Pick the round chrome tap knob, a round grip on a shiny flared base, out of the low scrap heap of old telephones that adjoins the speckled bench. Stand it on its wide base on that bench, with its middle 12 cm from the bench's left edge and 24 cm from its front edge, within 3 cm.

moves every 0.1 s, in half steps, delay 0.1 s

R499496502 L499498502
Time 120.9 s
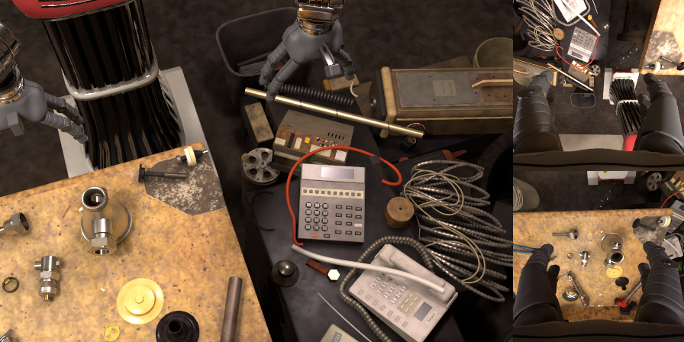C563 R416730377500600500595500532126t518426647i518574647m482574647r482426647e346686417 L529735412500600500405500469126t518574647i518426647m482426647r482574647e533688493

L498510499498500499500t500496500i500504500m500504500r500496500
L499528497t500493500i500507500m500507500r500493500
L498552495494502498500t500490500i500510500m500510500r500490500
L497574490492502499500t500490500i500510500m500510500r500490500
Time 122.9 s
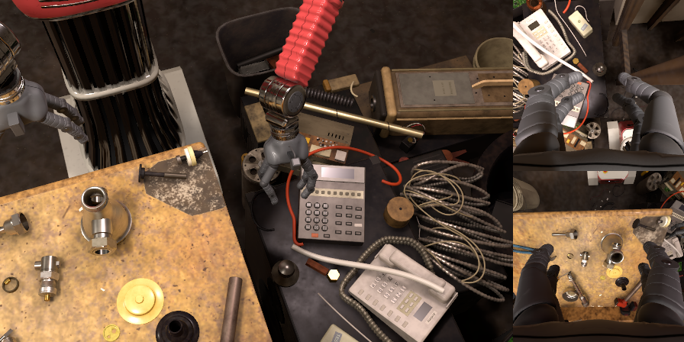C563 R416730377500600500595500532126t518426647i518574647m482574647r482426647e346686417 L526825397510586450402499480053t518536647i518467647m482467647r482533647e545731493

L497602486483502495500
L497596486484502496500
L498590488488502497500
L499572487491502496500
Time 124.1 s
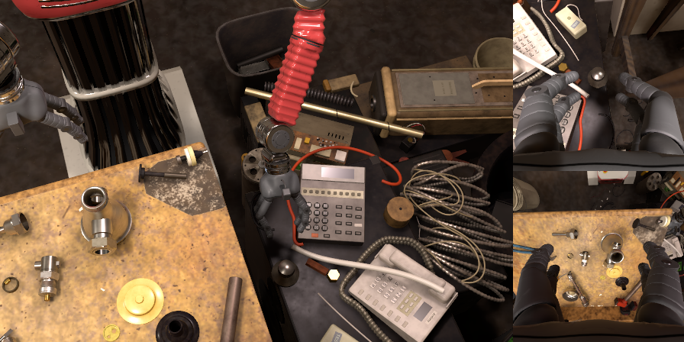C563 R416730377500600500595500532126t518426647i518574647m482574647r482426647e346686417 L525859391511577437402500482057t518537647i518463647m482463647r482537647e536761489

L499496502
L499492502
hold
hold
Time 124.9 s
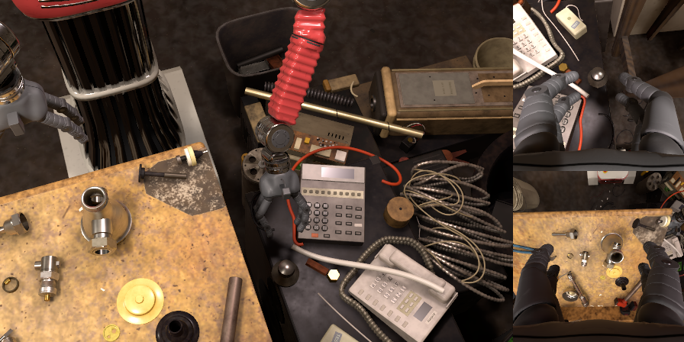C563 R416730377500600500595500532126t518426647i518574647m482574647r482426647e346686417 L525859391511576437402500482057t518537647i518463647m482463647r482537647e536760489

R499546497e510638452 L500548504e500604543
R498548499e516636459 L499548502500500500500e497606540
R497540503e513602473 L502538501e495596535
R498526506e505556487 L502526501e493580529
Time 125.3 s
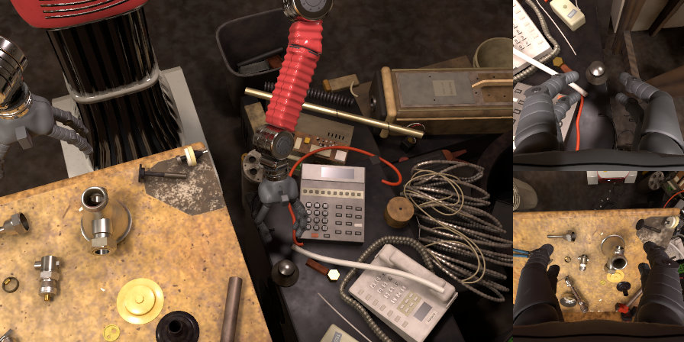C563 R416739376500600500595500532126t518426647i518574647m482574647r482426647e348712408 L525868391511577437402500482057t518537647i518463647m482463647r482537647e536779496

Le490556524
L500496500
hold
hold
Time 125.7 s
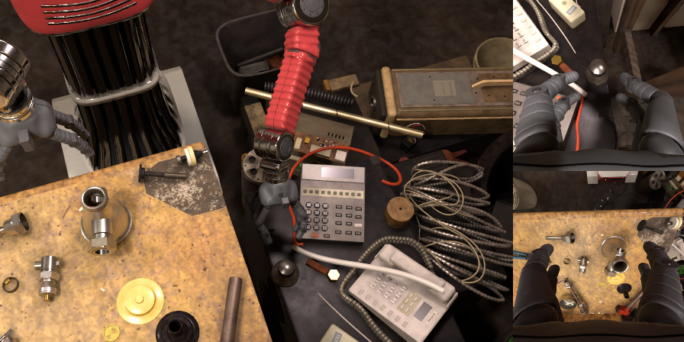C563 R416742377500600500595500532126t518426647i518574647m482574647r482426647e348719406 L525871391511577437402500482057t518537647i518463647m482463647r482537647e535791501

hold
R499498502 L502512490
L504526478
L507540466
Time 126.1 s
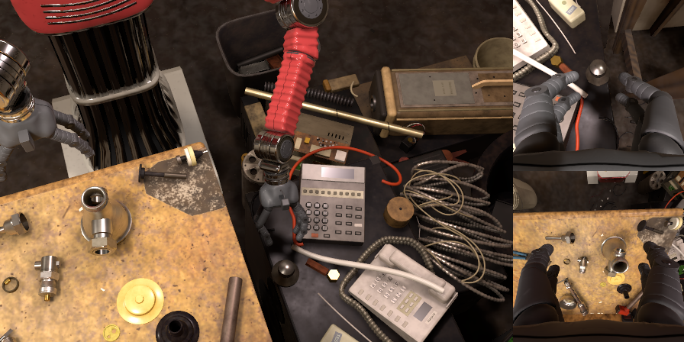C563 R416742377500600500595500532126t518426647i518574647m482574647r482426647e348719406 L525873390511577437402500482057t518537647i518463647m482463647r482537647e534791500

L509548461
L508548458
L507546460t500498500i500502500m500502500r500498500
L504540467t500495500i500505500m500505500r500495500
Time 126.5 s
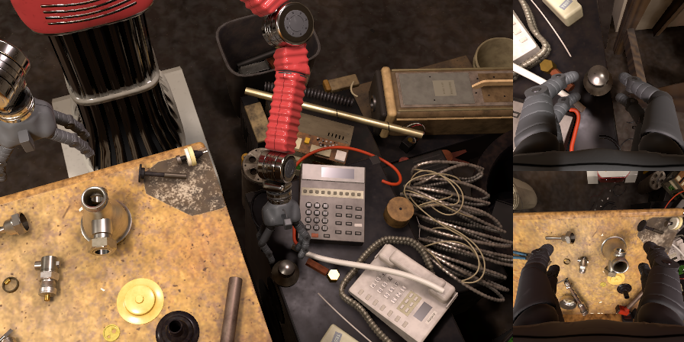C563 R416743377500600500595500532126t518426647i518574647m482574647r482426647e348719406 L527882382511577437402500482057t518537647i518463647m482463647r482537647e526795490

L504530474
L504522480t500495500i500505500m500505500r500495500
L503514486i500504499m500504499r500496499
L502504494498500499500t500490498i500515497m500515497r500485497
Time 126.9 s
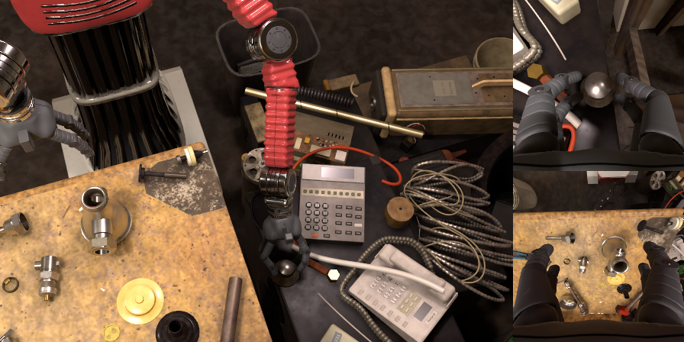C563 R416743377500600500595500532126t518426647i518574647m482574647r482426647e348719406 L528890376511577437402500482047t518531647i518468647m482468647r482532647e516796481

Lt500499500i500502500m500502500r500498500
hold
hold
L500498500t500498500i500501500m500501500r500499500
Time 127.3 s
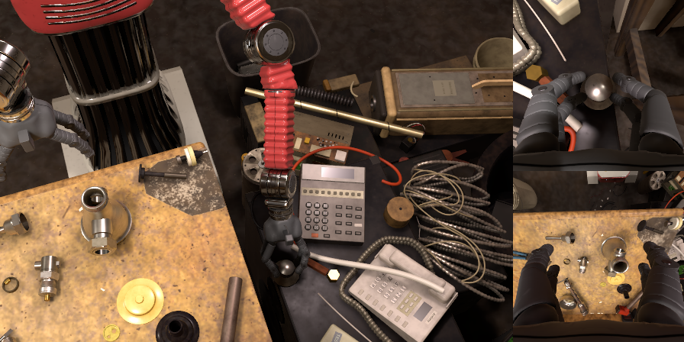C563 R416742377500600500595500532126t518426647i518574647m482574647r482426647e348719406 L528890375511576436402500482040t518529647i518473646m482473646r482527646e515797479

Lt500495500i500505500m500505500r500495500
hold
Lt500495500i500505500m500505500r500495500
Lt500495500i500505500m500505500r500495500
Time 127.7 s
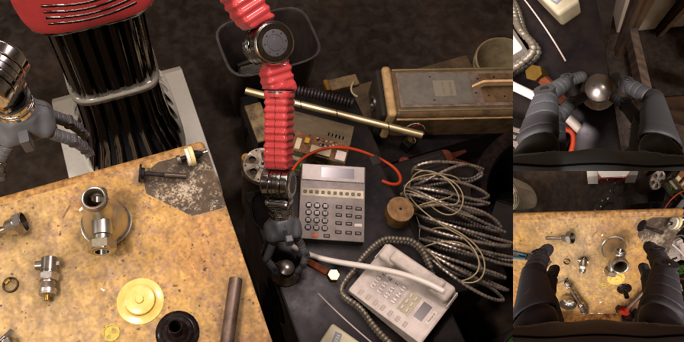C563 R416743377500600500595500532126t518426647i518574647m482574647r482426647e348719406 L528890375511576436402500482032t518524647i518476646m482476646r482524646e514797479

Lt500495500i500505500m500505500r500495500
Lt500501500i500501500m500505500r500495500
L499496502t500501500i500499500m500505500r500499500
Lt500495499i500506499m500504499r500496499
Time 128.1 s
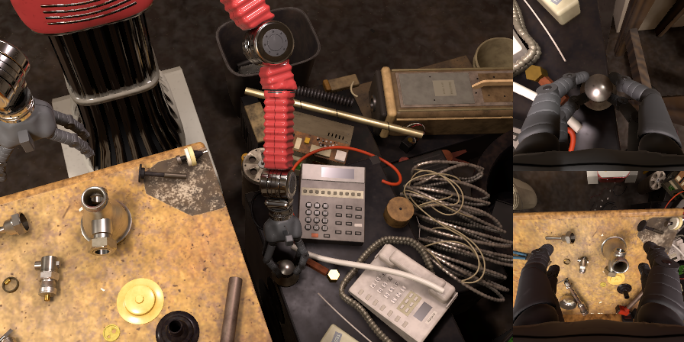C563 R416743377500600500595500532126t518426647i518574647m482574647r482426647e348719406 L528890375511576436402500482027t518522647i518478647m482480647r482520647e514797479

Lt500489497i500513496m500511496r500488496
L499494502t500488496i500516494m500514494r500485494
L499482502i500515495r500486495
L500464500r500488496
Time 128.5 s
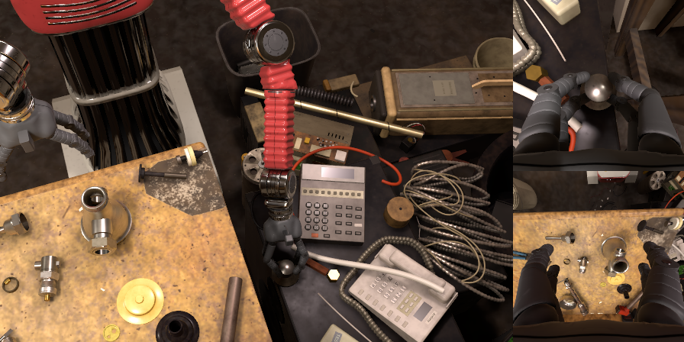C563 R416743377500600500595500532126t518426647i518574647m482574647r482426647e348719406 L528890375511576436402500482024t519520647i518480646m482482646r482518646e515797479

L500442500t500490496i500515495m500513495r500487495
L500424500t500488496i500517494m500515494r500485494
L499408502t500487495i500519493m500517493r500483493
L499394502i500520492m500518492r500482493
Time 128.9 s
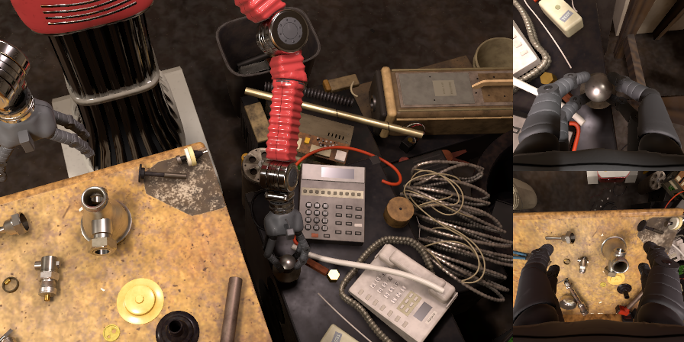C563 R416743377500600500595500532126t518426647i518574647m482574647r482426647e348719406 L528878375512576436402500482023t519520646i518480646m482483646r482518646e522793484

L500386500
L500382500500502500500
L499378497499504502500
L499380497499506502500
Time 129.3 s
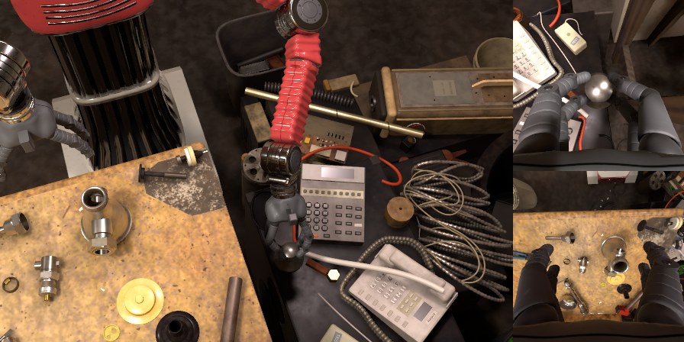C563 R416743377500600500595500532126t518426647i518574647m482574647r482426647e348719406 L528855375511576436401500483022t519519646i518481646m482483646r482518646e533784489

L499380497500506500500
L501382498500506500500e528442505
L500380496500508500500
L500378496500508500500
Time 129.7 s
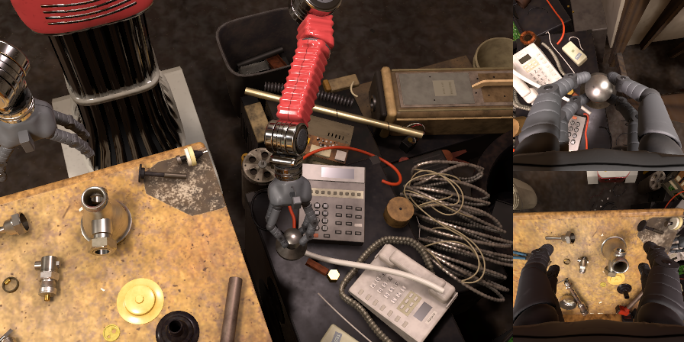C563 R416743377500600500595500532126t518426647i518574647m482574647r482426647e348719406 L528831375508576436401500487022t519519646i518481646m482483646r482518646e540773492

L499384497500508500500
L500378496500508500500
L501380496500510500500
L498378495500510500500
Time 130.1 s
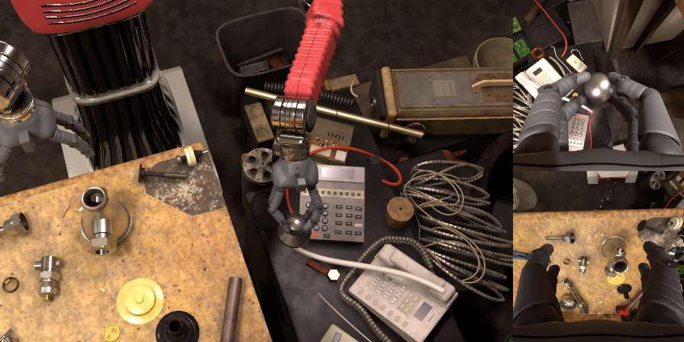C563 R416743377500600500595500532126t518426647i518574647m482574647r482426647e348719406 L528807374505577436400500493022t519519646i518481646m482483646r482518646e543763492

L497380497500510500500
L493384495500508500500
L483382489499508502500
L467392485500510500500
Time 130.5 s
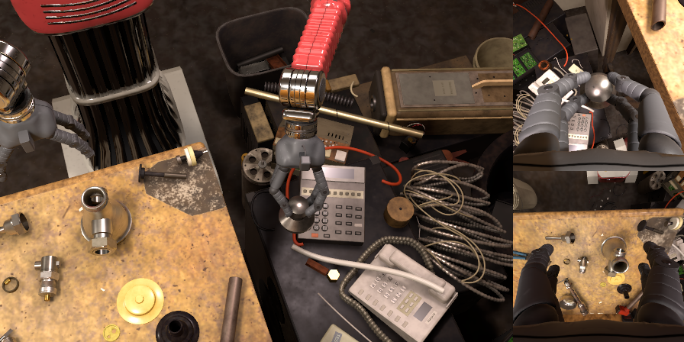C563 R416743377500600500595500532126t518426647i518574647m482574647r482426647e348719406 L527783372500577436400500500022t519519646i518481646m482483646r482518646e544753490

L447400477498510499500
L430416470498508499500
L411436464500508500500
L403462463500508500500
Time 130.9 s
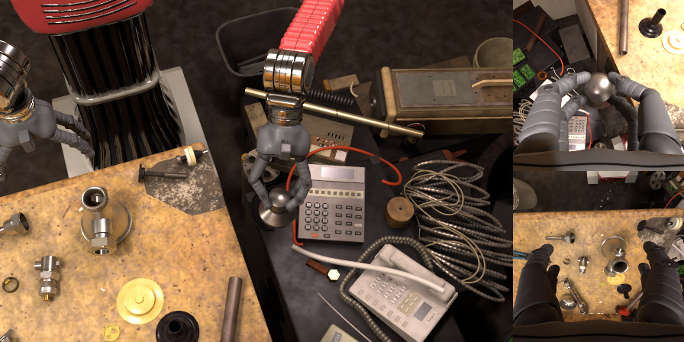C563 R416743377500600500595500532126t518426647i518574647m482574647r482426647e348718406 L515764366496576435400500507022t519519646i518481646m482483646r482518646e540745481

L397482461500508500500e454484443
L395494460498506499500e451488444
L393500460498506499500e447492444
L397506461499506502500
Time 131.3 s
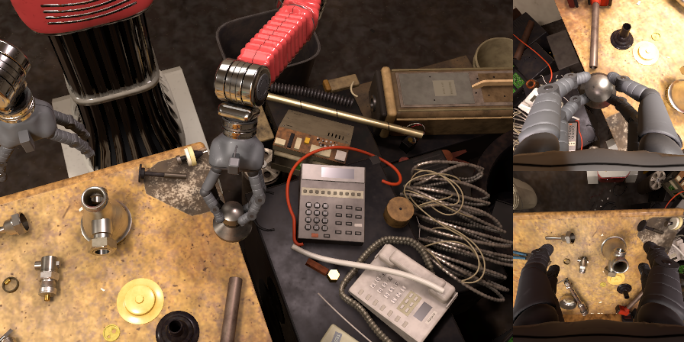C563 R416743377500600500595500532126t518426647i518574647m482574647r482426647e348718406 L494762358493576436401500512022t519519646i518481646m482483646r482518646e530742469

L400520464
L413536470498504499500
L435552478
L462556487
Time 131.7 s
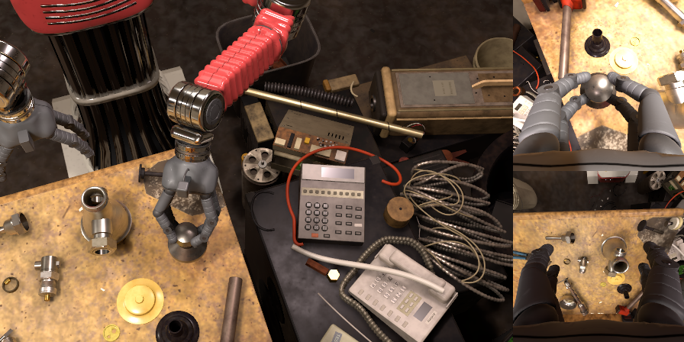C563 R416743377500600500595500532126t518426647i518574647m482574647r482426647e348719406 L474768350490576436401500515022t519519646i518481646m482483646r482518646e519743459

L483550495t499486495i501519493m501518493r501482493
L491538501
L497516503
hold
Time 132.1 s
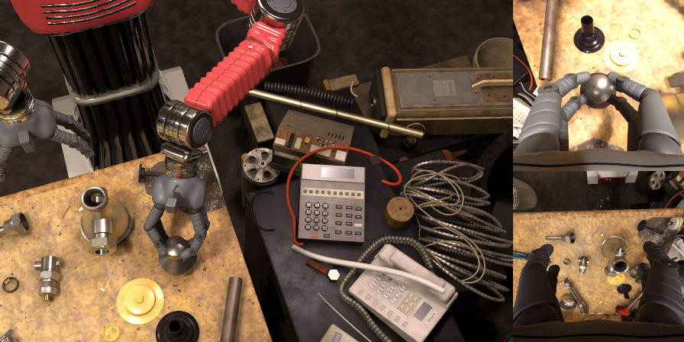C563 R416743377500600500595500532126t518426647i518574647m482574647r482426647e348719406 L470779349490576436401500515022t519519646i518481646m482483646r482518646e516748457

hold
hold
hold
hold
